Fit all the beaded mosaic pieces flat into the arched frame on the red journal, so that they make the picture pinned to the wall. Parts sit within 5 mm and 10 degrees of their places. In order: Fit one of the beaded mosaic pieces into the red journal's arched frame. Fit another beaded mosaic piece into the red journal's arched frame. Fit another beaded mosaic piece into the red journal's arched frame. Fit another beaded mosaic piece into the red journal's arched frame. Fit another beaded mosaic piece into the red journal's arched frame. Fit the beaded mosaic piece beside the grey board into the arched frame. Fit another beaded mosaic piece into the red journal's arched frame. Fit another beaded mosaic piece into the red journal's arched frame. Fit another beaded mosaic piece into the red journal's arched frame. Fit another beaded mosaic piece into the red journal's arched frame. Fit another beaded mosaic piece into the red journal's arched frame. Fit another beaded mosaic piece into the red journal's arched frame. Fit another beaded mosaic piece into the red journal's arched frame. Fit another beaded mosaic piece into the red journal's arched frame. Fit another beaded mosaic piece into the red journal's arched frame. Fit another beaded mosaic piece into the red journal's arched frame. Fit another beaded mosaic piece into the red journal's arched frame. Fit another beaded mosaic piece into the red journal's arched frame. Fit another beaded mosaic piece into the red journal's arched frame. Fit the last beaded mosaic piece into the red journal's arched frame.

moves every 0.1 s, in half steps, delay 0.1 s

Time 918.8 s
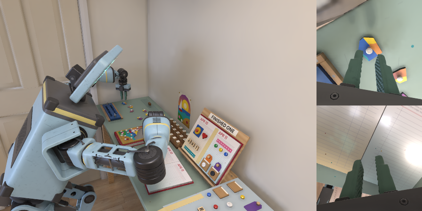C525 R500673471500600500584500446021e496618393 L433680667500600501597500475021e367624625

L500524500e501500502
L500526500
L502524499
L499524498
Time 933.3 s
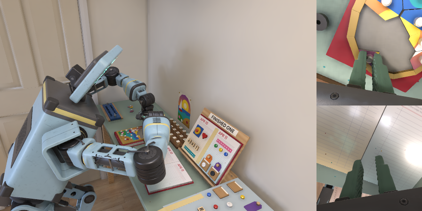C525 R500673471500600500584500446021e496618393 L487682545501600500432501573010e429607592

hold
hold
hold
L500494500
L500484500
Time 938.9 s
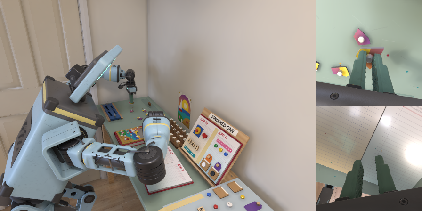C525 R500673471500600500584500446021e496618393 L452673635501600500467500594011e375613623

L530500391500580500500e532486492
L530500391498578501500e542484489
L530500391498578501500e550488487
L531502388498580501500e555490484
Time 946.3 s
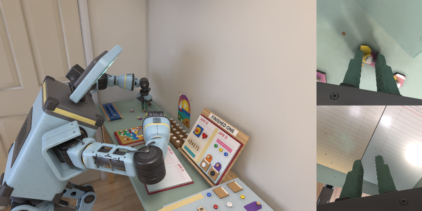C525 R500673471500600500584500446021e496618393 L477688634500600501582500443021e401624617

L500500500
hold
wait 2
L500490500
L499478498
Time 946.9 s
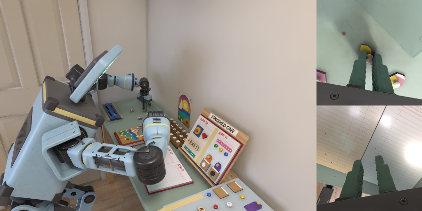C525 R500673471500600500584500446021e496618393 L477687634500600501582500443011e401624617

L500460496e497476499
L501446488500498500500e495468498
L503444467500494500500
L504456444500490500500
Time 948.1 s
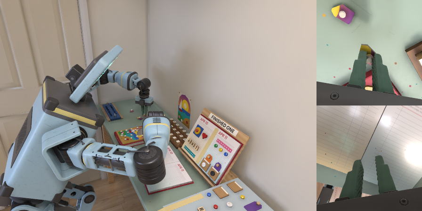C525 R500673471500600500584500446021e496618393 L480673583500600501594500465010e407613612

L508500371500484500500e554482457
L509500373498484501500e558486451
L508500384498484501500e555492450
L507502403500484500500e547490452
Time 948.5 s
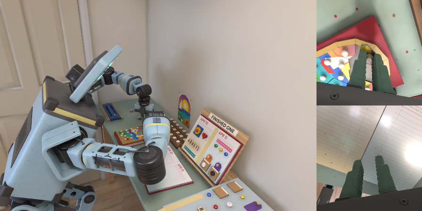C525 R500673471500600500584500446021e496618393 L482673555500600501597500477010e419609603

L505510429499488498500
L503518455499492498500
L502522478
L502518492
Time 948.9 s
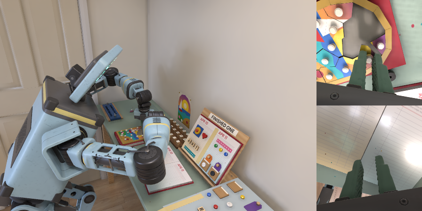C525 R500673471500600500584500446021e496618393 L483677540501600501599500485010e428609594

L500510500498500501500
hold
hold
L500500500
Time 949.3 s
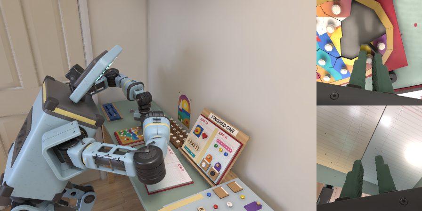C525 R500673471500600500584500446021e496618393 L483678540500600500599500486010e428610594

hold
L502506499
L504512498
L502512499
L500508500
L500508500
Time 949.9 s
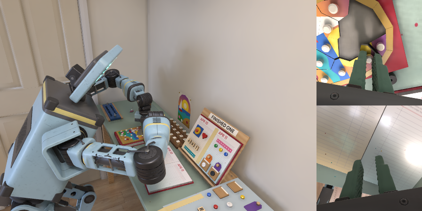C525 R500673471500600500584500446021e496618393 L483680540500600500599500486010e429611594

L500510500
L502508499
L503506496
hold
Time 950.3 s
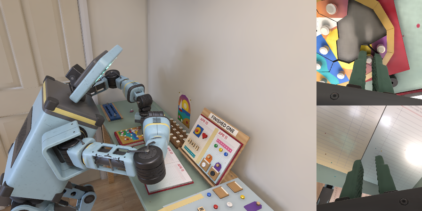C525 R500673471500600500584500446021e496618393 L483682540500600500599500486010e429613594

hold
hold
L502500499499500498507
hold
L502500499500500500500
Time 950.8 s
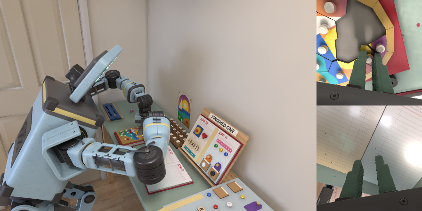C525 R500673471500600500584500446021e496618393 L484682540501600500599499485017e429613594

hold
L498496501
L498486501
L499474503
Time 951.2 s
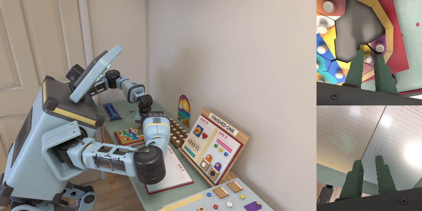C525 R500673471500600500584500446021e496618393 L484682540500600500599500485018e429612594

L498466508
L492470523500496500503
L485484544500494500500
L478496569500490500500e456492541
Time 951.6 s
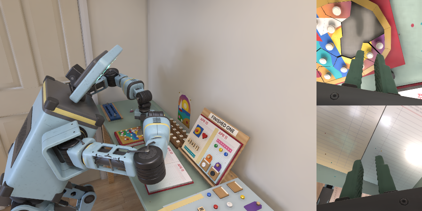C525 R500673471500600500584500446021e496618393 L483675542501600500599499487021e427610595

L469500594500488500500
L463500608500486500500
L459502617500484500500
L459500622500484500500
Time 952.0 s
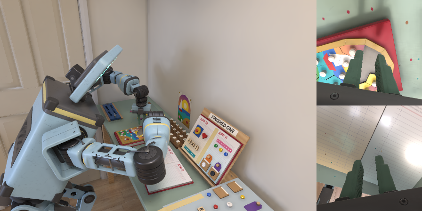C525 R500673471500600500584501446021e496618393 L475675565501600500600499497021e409610610

L459500622500486500500e417506544
L459500619501486502500
L459500619501486502500
L459502622500486500500
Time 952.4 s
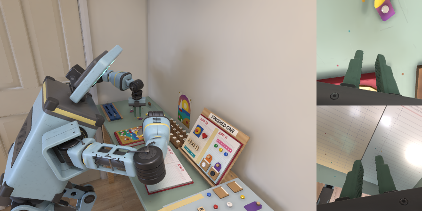C525 R500673471500600500584500446021e496618393 L466675592501600500600499508021e391613619

L459502622500484500500e433514520
L460500617502484499500e446508513
L464500610502486499500e453506509
L469508594501488502500e467510506
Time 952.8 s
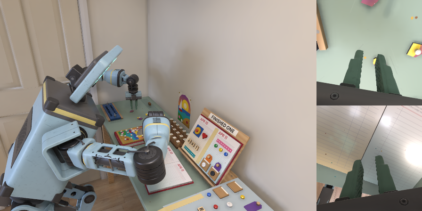C525 R500673471500600500584500446021e496618393 L458675615501600500598499518021e380615622

L477518571501490502500
L485526544500494500500
L493524522500496500500
L498516508
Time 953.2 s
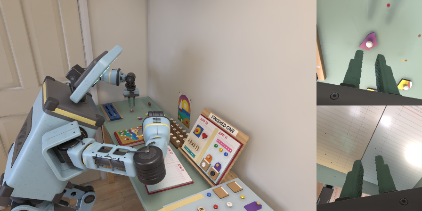C525 R500673471500600500584500446021e496618393 L453679632501600499597499526021e375619624

hold
hold
hold
L500508500502500499500
L500516500
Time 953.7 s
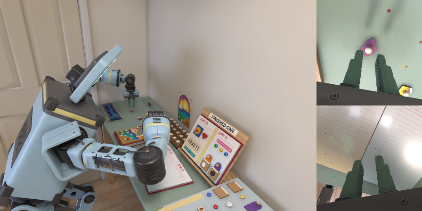C525 R500673471500600500584500446021e496618393 L452680632501600500596499526021e375619624

L498522501
L498524501
L500524500
L500522500
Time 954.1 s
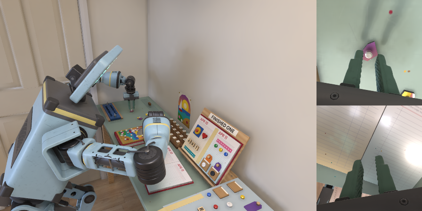C525 R500673471500600500584500446021e496618393 L452685633501600501596499526021e375620624

L500512500
hold
L500500500
L500500500500500500487
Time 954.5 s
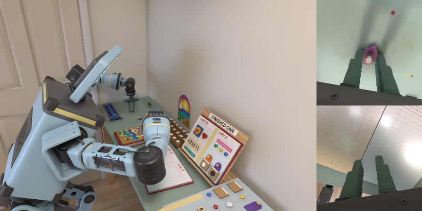C525 R500673471500600500584500446021e496618393 L452688633501600501596499526021e375621624

hold
hold
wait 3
L500490500
L500478500
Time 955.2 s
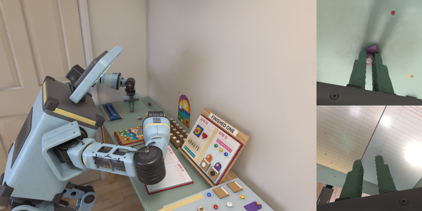C525 R500673471500600500584500446021e496618393 L452688633501600501596499526010e375621624

L502460495500504500500
L504446486500510500500
L510446468501522502500
L518454445501540502500e515474494
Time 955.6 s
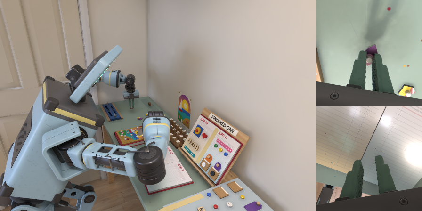C525 R500673471500600500584500446021e496618393 L453680631501600501597499523010e375619624

L529474419500558500500e526478493
L537490396500570500500e541488492
L543498382498576501500e559488487
L545500376498576501500e569486481
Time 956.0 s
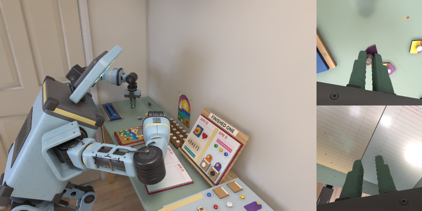C525 R500673471500600500584500446021e496618393 L460673611501600501597499475010e384614621

L544502374500576500500e575488476
L544500374500576500500e579488469
L544500374498578501500
L543500377498576501500
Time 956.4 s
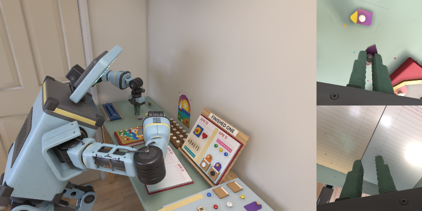C525 R500673471500600500584500446021e497618393 L468673586501600501572500430010e397612617

L540500388500572500500
L533502405500566500500
L525510432497550499500e549500465
L518520457497534499500e532504476
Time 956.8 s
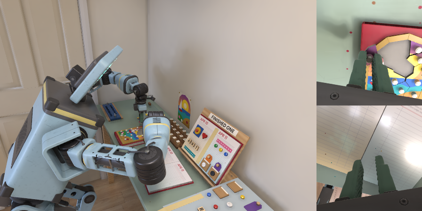C525 R500673471500600500584500446021e496618393 L478674559500600500519500402010e417612605

L508522477499518498500
L501518493
L500510500500500500500
hold
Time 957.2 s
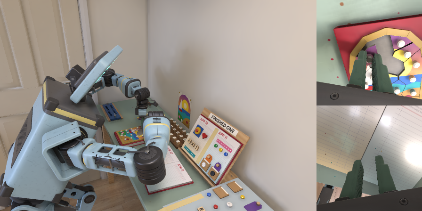C525 R500673471500600500584500446021e496618393 L479678555500600500508500400010e419614604

hold
hold
L500506500
L500512500
L500512500
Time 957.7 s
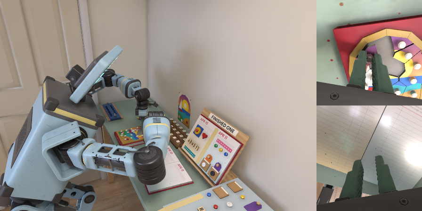C525 R500673471500600500584500446021e496618393 L479679555500600500508500400010e419614604

L500508500
L500508500
L500508500
L499508503
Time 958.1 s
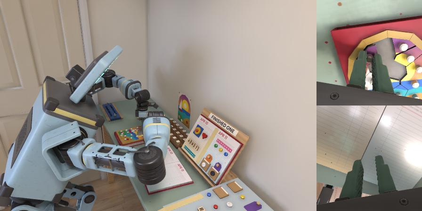C525 R500673471500600500584500446021e496618393 L479681555500600500508500400010e420615604

L498506505
hold
hold
hold
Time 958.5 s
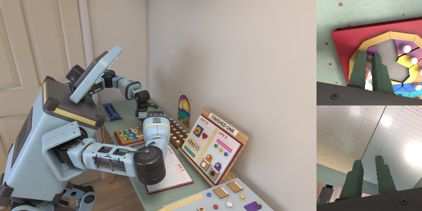C525 R500673471500600500584500446021e496618393 L479682556500600500508500400010e419616604

L498502501500500500507
hold
L500500500
hold
L502494499
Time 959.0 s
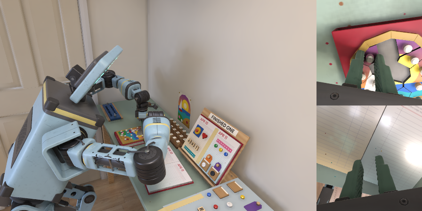C525 R500673471500600500584500446021e496618393 L479682556500600500508500400017e419616605

L500486500
L499474503
L499466507500498500500
L497470520500494500503
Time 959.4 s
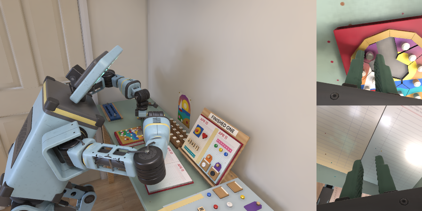C525 R500673471500600500584500446021e496618393 L479678556500600500508500400017e418614605

L491484539500490500500
L487496561498486501500
L484500584500482500500e452500533
L480500599500478500500e442498536
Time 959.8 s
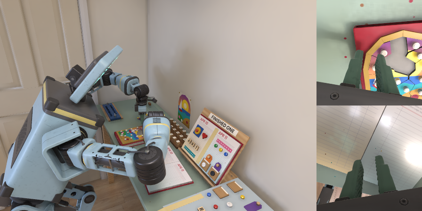C525 R500673471500600500584500446021e496618393 L477675564500600499515499401020e413614608

L480500606500478500500
L480502606500478500500
L479504600500478500500
L484508584500480500500
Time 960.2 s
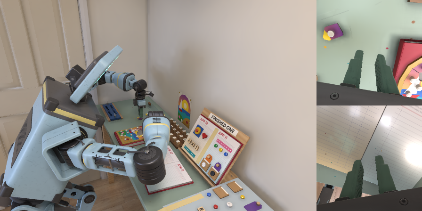C525 R500673471500600500584500446021e496618393 L473675587501600499531499405020e401615616

L488518563501486502500
L492524540503490501500
L497524520
L499516507500498500500
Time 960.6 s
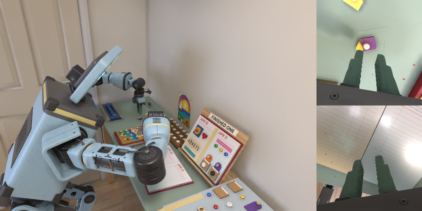C525 R500673471500600500584500446021e496618393 L470678602500600500542500409020e394618619

L501506502
hold
hold
hold
L500508500e502496499
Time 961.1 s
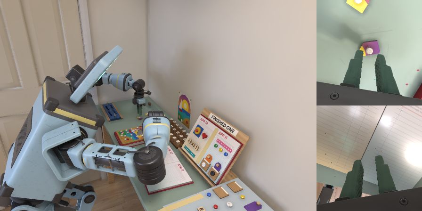C525 R500673471500600500584500446021e496618393 L470681603500600500543499410020e394619619

L502516499
L502522499502500499500
L500526500
L500524500
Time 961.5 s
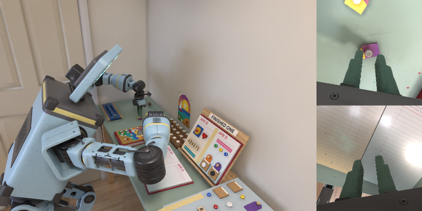C525 R500673471500600500584500446021e496618393 L470684603500600500543500410020e395619619

L500522500
hold
L500504500
L500500500500500500487
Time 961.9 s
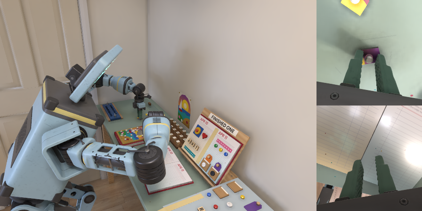C525 R500673471500600500584500446021e496618393 L470688603500600500543500410020e395621619

hold
hold
hold
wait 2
L500490500
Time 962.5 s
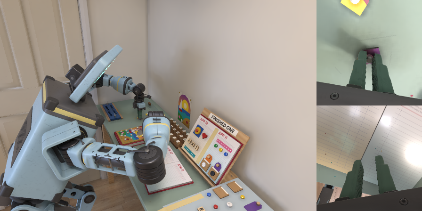C525 R500673471500600500584500446021e496618393 L470688603500600500543500410010e395621619

L500478500
L500460496500498500500
L503444489500492500500
L506444474500478500500
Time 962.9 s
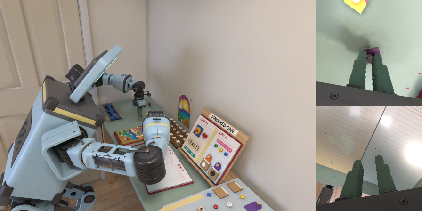C525 R500673471500600500584500446021e496618393 L470682602501600500544500410011e395619619

L511456453500464500500e520470487
L518472432500448500500e529470482
L522488413498438501500
L524496401498432501500
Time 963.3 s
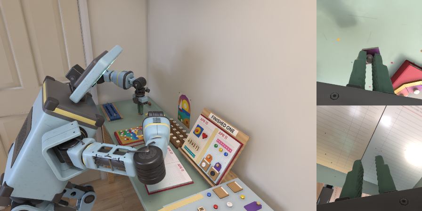C525 R500673471500600500584500446021e496618393 L473673590501600500570500429011e399613617

L526500395500430500500
L527500393500430500500e560482459
L526500395499430498500e560482454
L522500406499432498500e554480453
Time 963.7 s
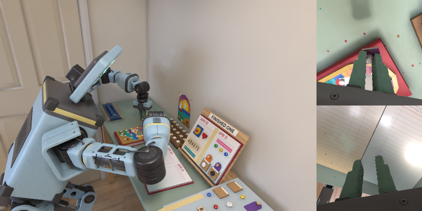C525 R500673471500600500584500446021e496618393 L479673567500600500597500474011e412610609

L520502419498438501500
L514510442498452501500
L510518463499468498500
L504522482499484498500
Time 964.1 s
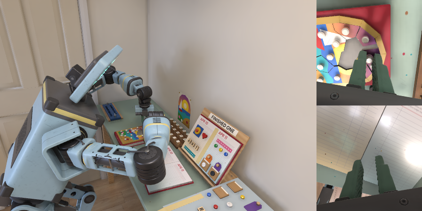C525 R500673471500600500584500446021e496618393 L483675550500600500598500517011e423607599

L502520495
hold
L500504500500500500500
hold
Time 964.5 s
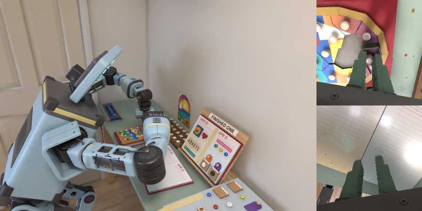C525 R500673471500600500584500446021e496618393 L483678549501600499598499519011e424609598

hold
L500506500
L501514502501498502500
L501514502
L500508500
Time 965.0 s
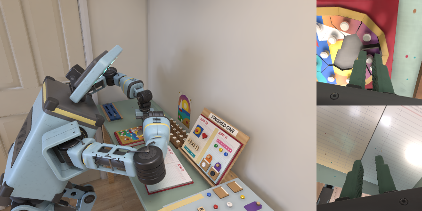C525 R500673471500600500584500446021e496618393 L483680550500600500598500520011e424610598

L500508500
L500510500
L501508502
L504506503
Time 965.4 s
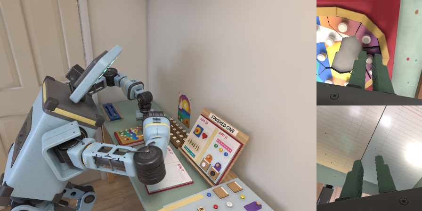C525 R500673471500600500584500446021e496618393 L483682550500600500598500520011e425611598

hold
hold
hold
L500500500500500500510
L500500500500500500507
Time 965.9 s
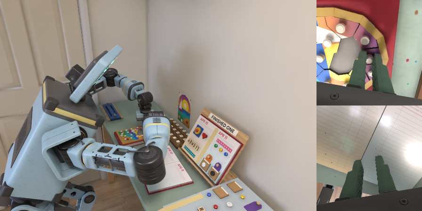C525 R500673471500600500584500446021e496618393 L484682550500600500598500520011e425611598

hold
hold
L500496500
L500486500
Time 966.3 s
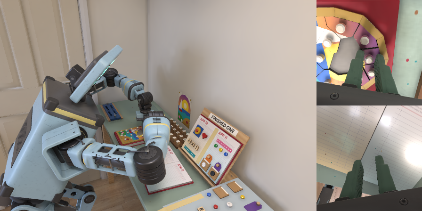C525 R500673471500600500584500446021e496618393 L484682550500600500598500520018e425611598

L501474502
L504466507502502499500
L510470522503510501503
L518484542504518500500
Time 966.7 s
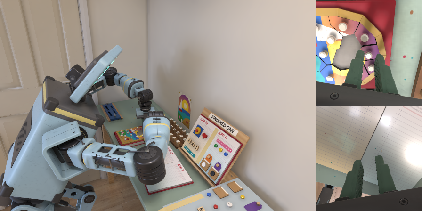C525 R500673471500600500584500446021e496618393 L484677550500600500598500520018e424609598

L527496567507526501500
L537500591510532502500e493506508
L546500607511538499500e495506507
L549498617511540499500e497510506
